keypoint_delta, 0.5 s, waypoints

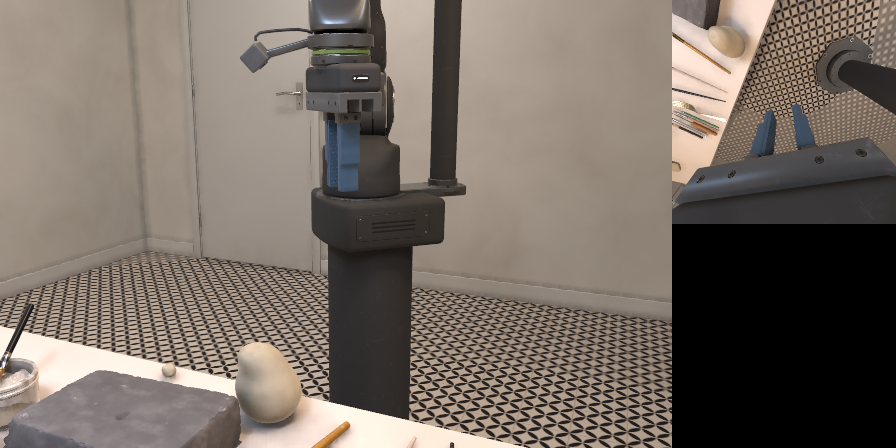R 7 98 682, 1 100 0, -34 0 94, 25. Camera 1053, 0 22 98, 100 1 0

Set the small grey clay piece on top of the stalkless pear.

R344599459498500500498499500
